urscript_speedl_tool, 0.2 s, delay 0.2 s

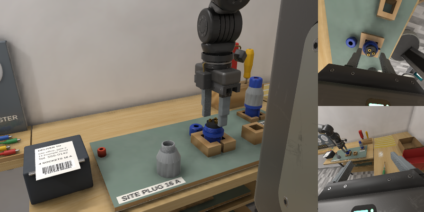R 725 -26 306, -48 34 81, 87 1 50, 110. L 125 256 563, 0 100 0, 42 0 -91, 53. Camera 355, -1 37 93, 100 3 0

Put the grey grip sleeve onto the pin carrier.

speedl(in_tool([0.000, 0.000, 0.000, 0.00, 0.00, 0.00]), a=5) # right
rq_move(0) # right
speedl(in_tool([-0.129, 0.010, -0.025, 0.02, 0.01, -1.40]), a=5) # left
rq_move(100) # left
